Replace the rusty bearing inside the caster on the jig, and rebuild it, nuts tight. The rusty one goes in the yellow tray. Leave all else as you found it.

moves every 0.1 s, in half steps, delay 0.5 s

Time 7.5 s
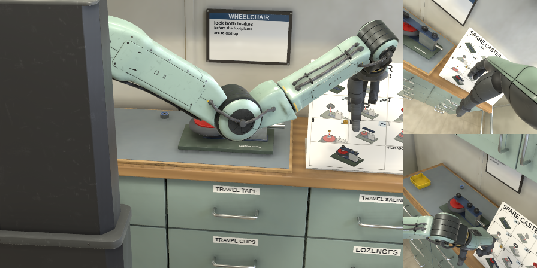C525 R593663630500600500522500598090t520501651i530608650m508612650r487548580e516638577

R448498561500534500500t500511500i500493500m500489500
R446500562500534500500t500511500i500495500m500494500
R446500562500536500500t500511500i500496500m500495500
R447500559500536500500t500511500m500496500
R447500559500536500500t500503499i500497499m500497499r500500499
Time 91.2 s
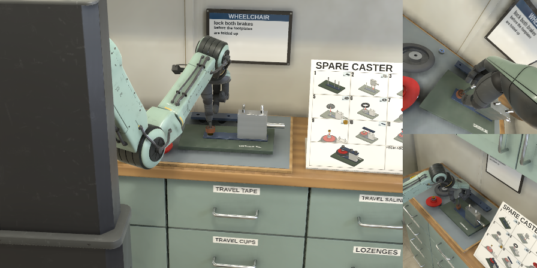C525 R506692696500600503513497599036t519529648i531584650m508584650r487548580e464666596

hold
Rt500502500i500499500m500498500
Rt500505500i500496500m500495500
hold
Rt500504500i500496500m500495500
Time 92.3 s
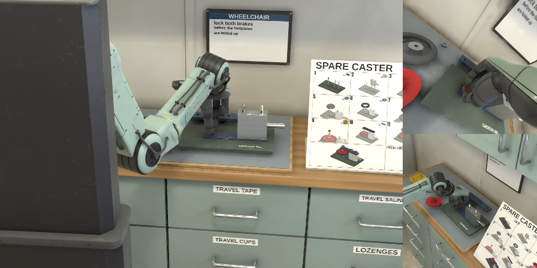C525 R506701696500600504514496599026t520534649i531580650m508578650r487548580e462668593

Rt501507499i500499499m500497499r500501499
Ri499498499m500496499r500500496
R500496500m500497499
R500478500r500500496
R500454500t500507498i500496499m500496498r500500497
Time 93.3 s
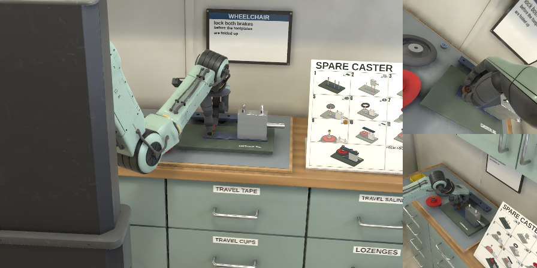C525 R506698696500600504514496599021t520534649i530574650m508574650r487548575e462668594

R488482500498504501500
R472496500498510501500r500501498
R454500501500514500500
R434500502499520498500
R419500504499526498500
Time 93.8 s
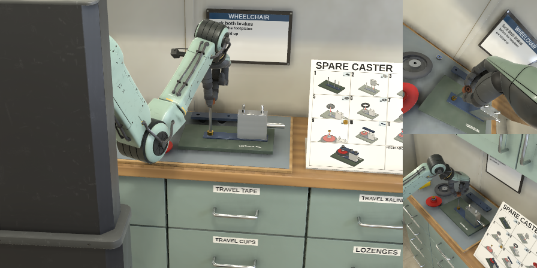C525 R506677696501600504514496599020t519535649i531573650m509574650r487549570e466664599

R404500503500530500500
R397500502500532500500
R393500503500532500500
R393502503498532501500t501510497r500501499
R394500505498534501500
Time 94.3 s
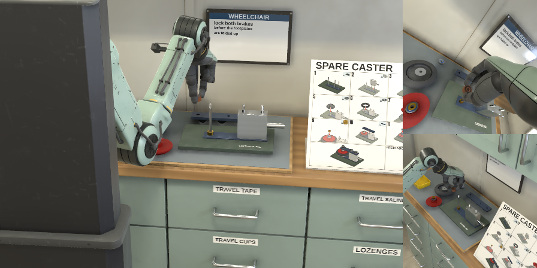C525 R493676696501600503527497596019t519535649i531573650m508574650r486551568e460666599

R394500505500534500500
R393500503500534500500
R393498503498534501500
R394500505498532501500
R396504505498532501500
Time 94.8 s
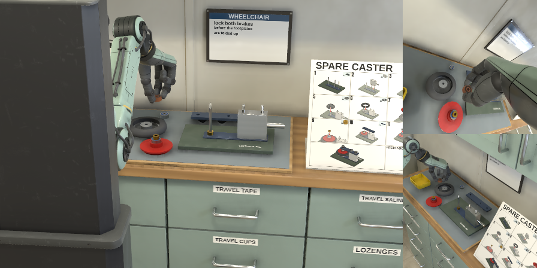C525 R464677697502600503556496583019t519535649i531573650m508574650r486551567e444669597

R400518503498532501500
R409534503500528500500
R425560502500522500500
R443580501498518501500
R463578501499512503500
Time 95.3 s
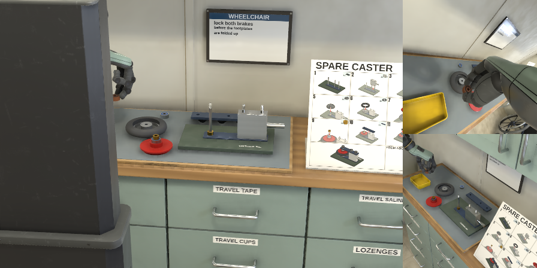C525 R435677698503600502580496560019t519535648i531573650m508574650r486552567e429666603

R479564500501506502500
R491536501
hold
hold
hold
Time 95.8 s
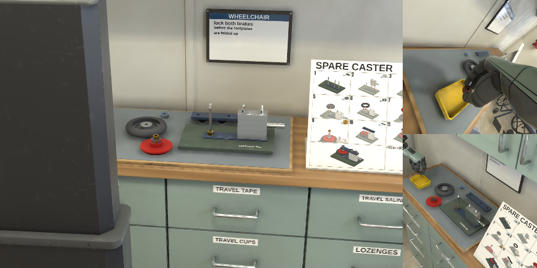C525 R413692699504600501592496540019t519535648i531573650m508574650r486552567e417662607

hold
R504512495
R508524493
R504532495
R502534499
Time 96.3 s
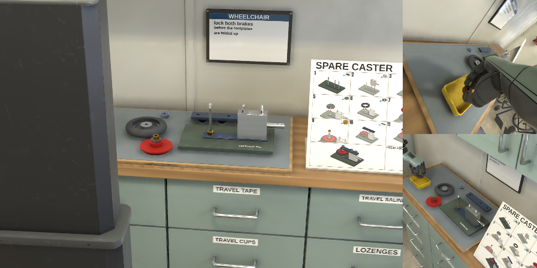C525 R412698699503600501592496538019t519535648i531573650m508574650r486552567e416662606

R500530500
R500520500
R500510500
hold
hold
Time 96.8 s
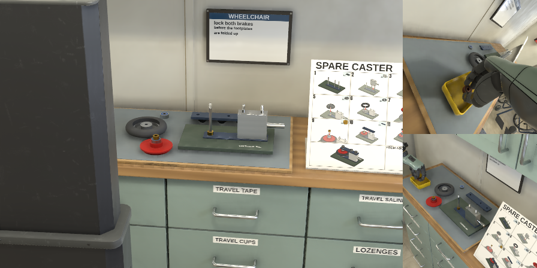C525 R413704698503600501592496538019t519535648i531573650m508574650r486552567e417663604

hold
hold
Rt500505499i499497499m500497499
Rt501500500i500499500m500499500
Rt500499500i500501500m500501500
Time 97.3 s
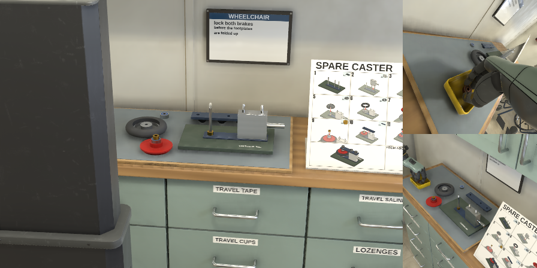C525 R413708698503600501592496538019t519535648i531573650m508574650r486552567e418664603

hold
Rt500499500i500501500m500501500
Ri500501500m500501500
Rt500495500i500505500m500505500
Rt500494500
Rt500494500i500503500m500503500
Rt500496500
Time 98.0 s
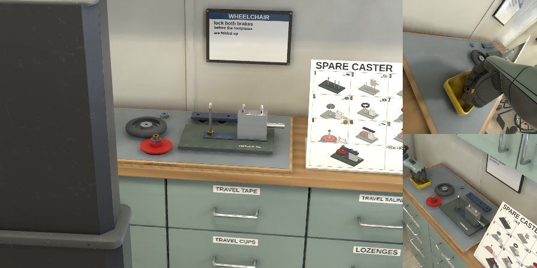C525 R413708698503600501592496538022t519534649i531575650m508575650r486552567e418664603

R500486500t500497500
R500460500
R508452505t500498500i500505500m500504500r500498505
R516464511500496500500t500501500r500498506
R528480520500492500500m500504500r500499506
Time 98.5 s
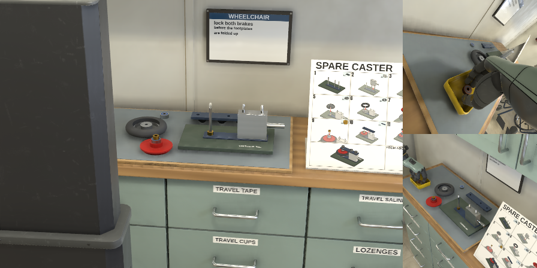C525 R413708698503600501592496538032t519528648i531580650m508580650r486552567e418664603

R543492530500490500500r500499507
R556498539500486500500r500499506
R567500547500482500500r500499505
R575500553500480500500
R582500556502480499500
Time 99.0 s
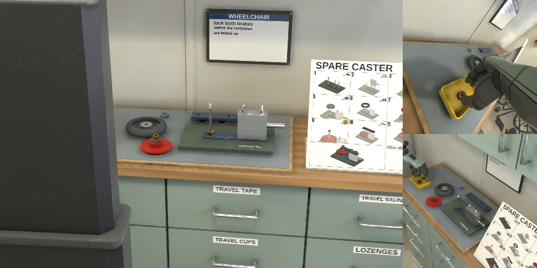C525 R415699700503600502591496540038t519527648i531584650m508583650r487550572e418663605

R582500556502480499500r500500501
R582500556503478501500
R582498556503478501500
R584500555502480499500
R578500554502480499500
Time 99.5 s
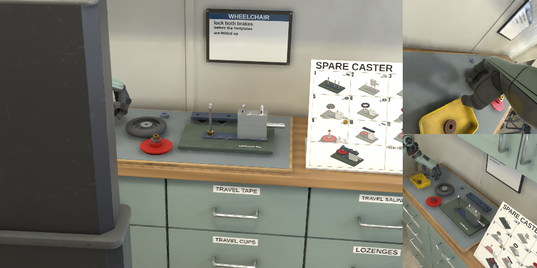C525 R433699712503600501584497554038t519528648i531584650m508584650r487548579e425662609

R573500550503480501500
R563498544503484501500
R549498536503488501500
R535510524502492499500
R521528513502494499500
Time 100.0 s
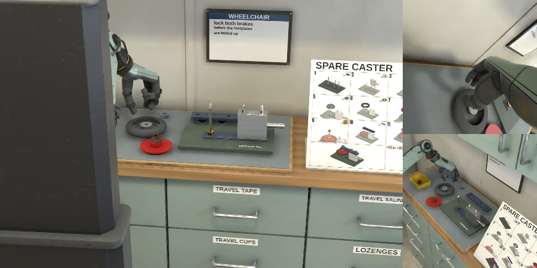C525 R456699728503600501571497570038t519528648i531584650m508584650r487548580e436658617

R510530508
R502514503
R500502500
hold
hold
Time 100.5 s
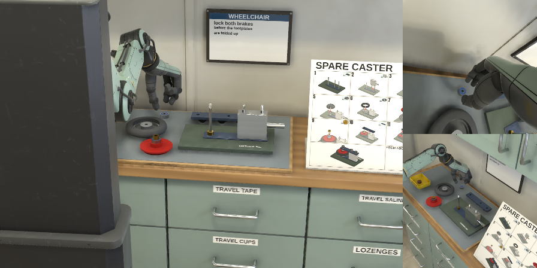C525 R470700738502600502562497578038t519528648i531584650m508584650r487548580e445651624

hold
R498516501
R499530503
R498528501
R500518500
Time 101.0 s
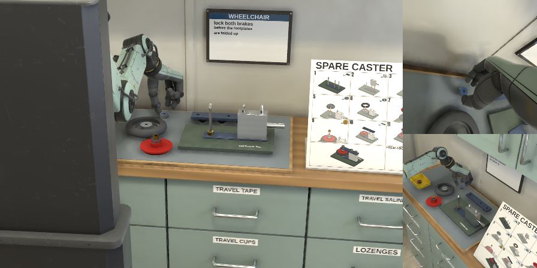C525 R470703738502600503561497579038t519528648i531584650m508584650r487548580e445651625

hold
hold
Ri500497500m500498500
Rt500504501i500494500m500495500
R500502500i500494500m500495500
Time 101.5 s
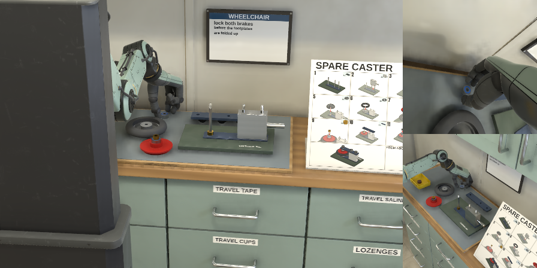C525 R470708739502600502561497579038t519528648i531584650m508584650r487548580e445651625

Rt500505500i500494500m500495500
Rt500507500i500494500m500495500
Rt500507500i500494500m500495500
Rt500507500i500493500m500494500
Rt500510499i500499500m500494500
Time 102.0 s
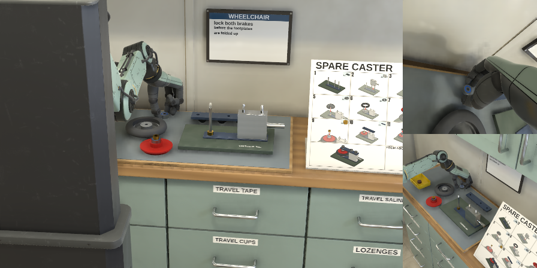C525 R470709738502600502561497579032t520529649i531579650m508580650r487548580e445651625

Rt500508499m500494500
Rt500507498i499496499m500499499
Rt501511497i499493498m500498498r500500498
Rt501515496i499492498m500496497r500500496
R501500502t501516496m500495498
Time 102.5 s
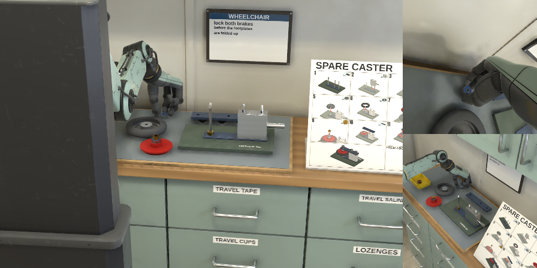C525 R470709738502600502561497579022t519532650i531572651m508573650r487548580e445651625

R502482499r500500496
R503458498502498499500r500500497
R510432489500496500500m500494498r500500497
R518416480500492500500r500501497
R527412468500488500500
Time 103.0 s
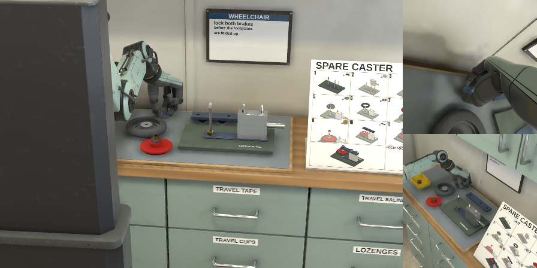C525 R470709738502600502561497579019t519533649i531571650m508572650r487549577e445651625

R536416458498486501500t502514497i498493498m499493497r500501497
R542420452498484501500
R547428447498480501500r500501497
R554442438498478501500
R562456431498476501500
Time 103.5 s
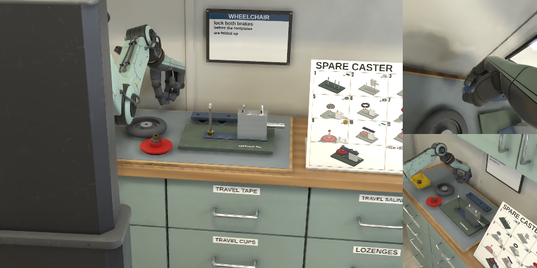C525 R474690734502600504556496582019t519534649i532571651m509573650r487549572e448654621

R566478427497474499500m500494497r500501499
R566492427498474501500
R562500429498476501500
R556500437498478501500
R546502448498482501500
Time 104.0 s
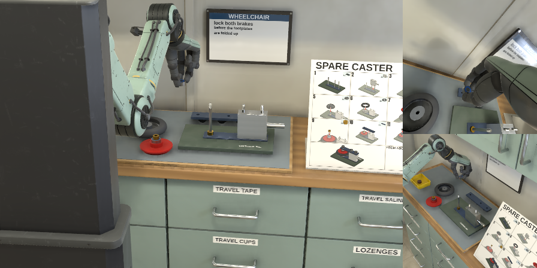C525 R486673720502600504542496591019t519534649i531572651m508573650r487551568e454657616

R535500461498486501500
R523500472498490501500
R514500485498494501500
R505500492
R501500497
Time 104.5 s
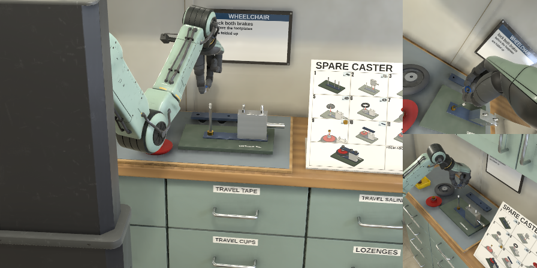C525 R502671701501600504520496598019t519534649i531572651m508573650r486551568e464661606

hold
hold
hold
R497520502
R492540502
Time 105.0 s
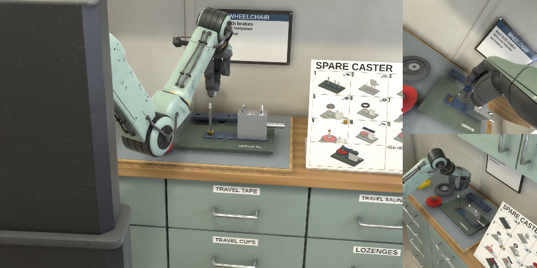C525 R507671696500600504513497599019t519534649i531572651m508573650r486551568e468662603

R492540502
R497530502
R500528500
R501528497
R502516499
R500504500
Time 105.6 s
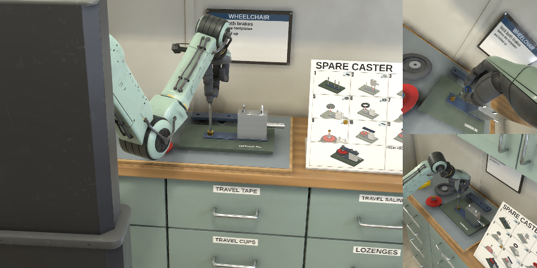C525 R506677696500600503514497599019t519534649i531572651m508573650r486551568e467663601

hold
hold
hold
R500526500
R500554500
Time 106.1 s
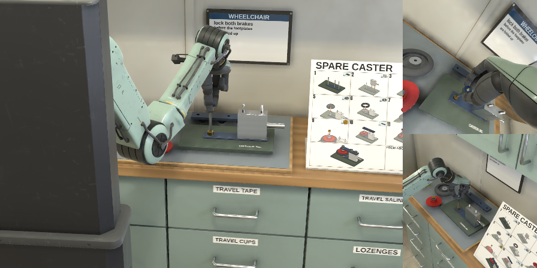C525 R506683696500600503514497599019t519534649i531572651m508573650r486551568e465665599

R499566498
R500564500501498497500t502513497i499491497
R500550500
R499532498
R500514500
R500504500
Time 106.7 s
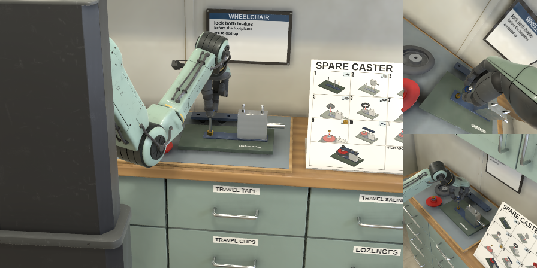C525 R506689696500600503514497599019t519534649i531572651m508573650r486551568e464666597

hold
Rt502510498i498494498m500495499
hold
hold
Rt501506499i500497499m500498499
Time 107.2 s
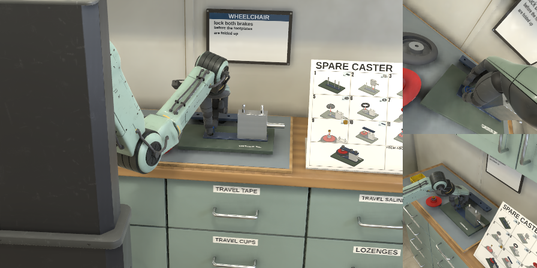C525 R506701696501600503513497599019t519534649i532571650m508573650r486551568e462668594

Rt500501500i501500500m500500499
Rt499500500m500501500
Rt500499500i500501500m500501500
Rm500501500
Rt500499500i499502500m500502500
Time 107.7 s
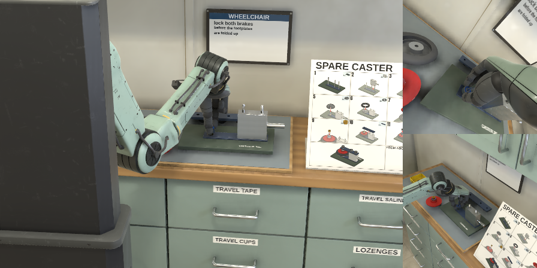C525 R506701696501600503513496599019t520533650i531571650m508572650r486551568e462668594

Rt500496499i499505499m500506499r500500501
Rt500494499i499510500m500508500r500498505
Rt500497499i500508500r500499506
Rt500501500r500499506
Rr500499506
Rr500499505
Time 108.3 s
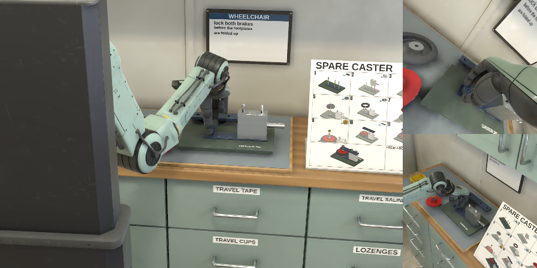C525 R506701696501600503513497599023t519531650i532573651m508575650r486551568e462668594

R500486500r500499504
R498460501
R492454502t500498500i500502500m500502500
R482472508t500495500i500506500m500506500r500500501
R468490517498500501500t500491500i500509500m500509500
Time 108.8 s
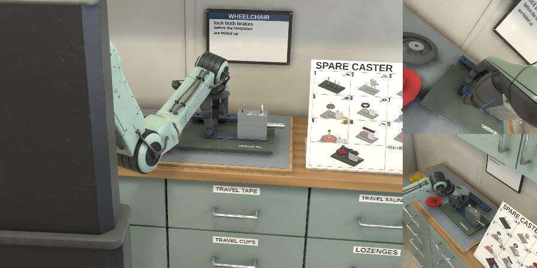C525 R506701696501600503513497599034t519529649i531582650m508582650r487550575e462668594

R451496524t500490500i500511500m500511500
R435500531498500501500t500489500i500511500m500511500
R416504535t500489500i500511500m500511500
R408502540498500501500t500488500i500511500m500511500
R405500544t501490500i500509500m500509500
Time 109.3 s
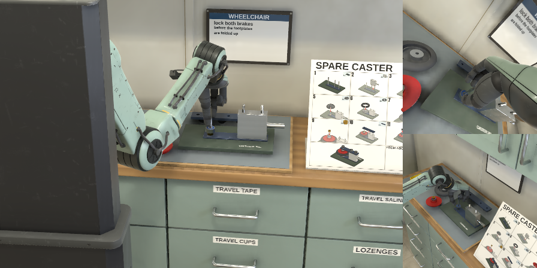C525 R504693697501600504513496599038t519528649i531585650m508585650r487549579e462667596

R408498545498500501500
R413498542t500497499
R425500537500500500500
R440506528
R456516519500500500500
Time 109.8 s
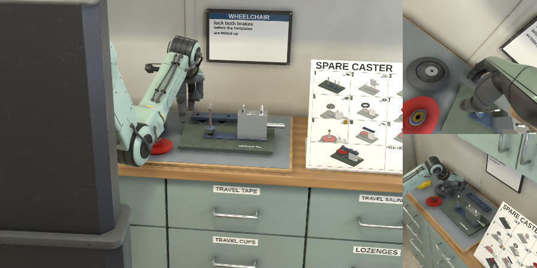C525 R485693706500600502513498599072t519511649i531602651m509602650r487549580e456666600

R472536512
R488538507
R497520502
hold
hold
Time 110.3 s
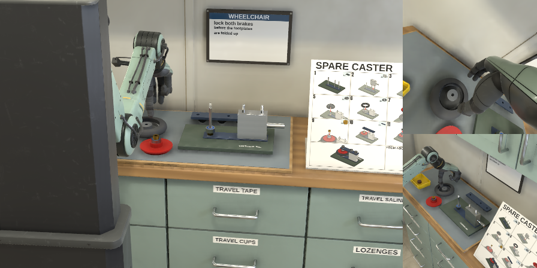C525 R463694717500600500513500599083t519505648i531607650m509607650r487549580e448664606

hold
hold
R500520500
R499536498
R499534498
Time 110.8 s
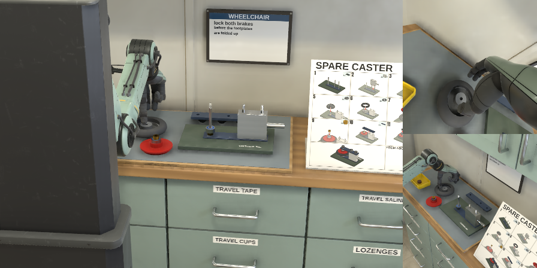C525 R459700719500600500513500599083t519505648i531607650m509607650r487549580e446664606

R500520500t500504500m500498499
R500512500t500507501i500497500m500495500
hold
R500502500t500501500m500495500
Rt500499500i500497500m500495500
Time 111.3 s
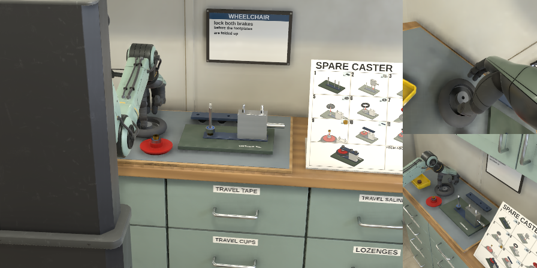C525 R459705719500600500513500599083t519505648i531607650m509607650r487549580e446665605

Rm500495500
Ri500497500m499500500
Ri500497500m500501500
Ri500497500
Ri500496500
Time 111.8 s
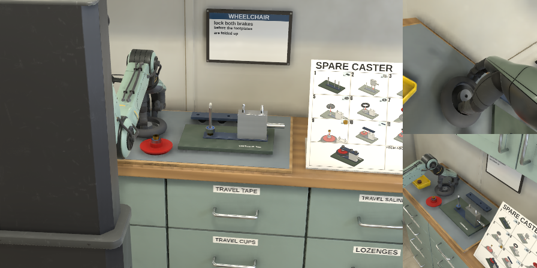C525 R459707718500600500513500599076t519508649i531605650m509602650r487549580e446665605

Ri500501500
Rt501506500i499499499m500497499r500500499
R499496498t501513500i499496499m500494499r500500496
R502478499t501519499i499492499m500491498
R506452499t501518499i500491500m500491499r500500496
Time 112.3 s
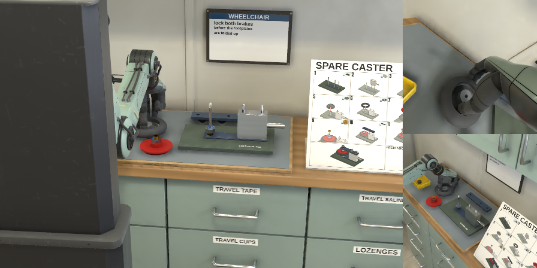C525 R459707719500600500513500599075t519506649i531600650m508601650r487549580e446665605

R516426495t500520499i500489500m499488499r500500497
R529410490r500500497
R545406485i499489499r500500497
R558410480i499490499m500489498r500501497
R569422476t501521498r500501497
R582436473m500490498r500501497
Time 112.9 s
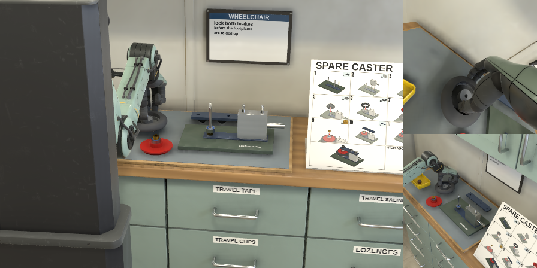C525 R459700718500600500513500599071t520510649i531600650m508600649r487549575e446665605

R593462469r500501497
R597484468
R593496469t500521499r500501498
R587498470r500501499
R571498475
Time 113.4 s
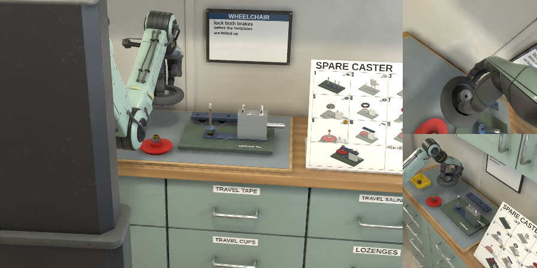C525 R474677713500600501513499599070t519509649i531599650m508598650r487550571e453662609

R553496480
R534498487
R521498492
R510498497
hold
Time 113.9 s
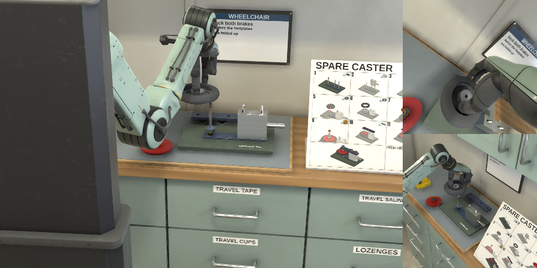C525 R500674704500600500513500599071t519509649i531598650m508598650r486551567e465660608

hold
hold
hold
hold
hold
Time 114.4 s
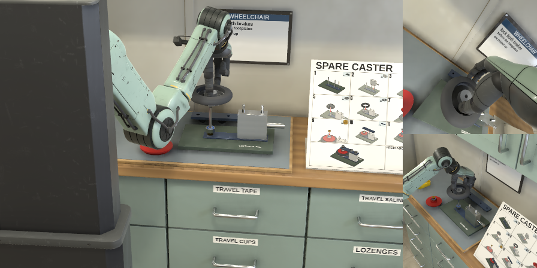C525 R507674702500600500513500599071t519509649i531598650m508598650r487551567e469659607

hold
hold
hold
Rt501521499
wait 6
R500510500
R499522498
R499526498
R500524500
R500526500
R499524498
R499512498
hold
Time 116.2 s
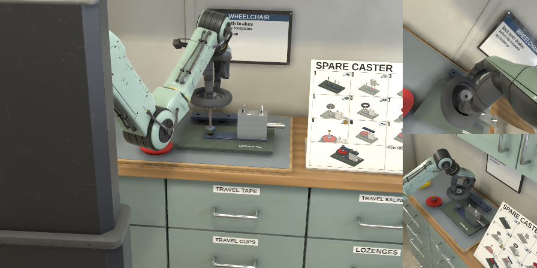C525 R507677702500600500513500599071t519509649i531598650m508598650r487551567e468660606

R500498500
hold
hold
hold
hold
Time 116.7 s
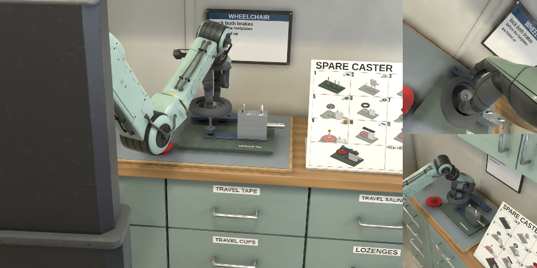C525 R507683702500600500513500599071t519509649i531598650m508598650r487551567e467661604

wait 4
R500520500
R500544500
R499556498
R499552498
R500540500
R500524500t502521498
R500510500
hold
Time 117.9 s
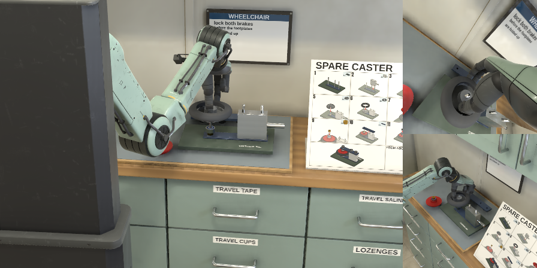C525 R507688702500600500513500599071t519509649i531598650m508598650r487551567e466662603

hold
Rt501521499
hold
hold
hold
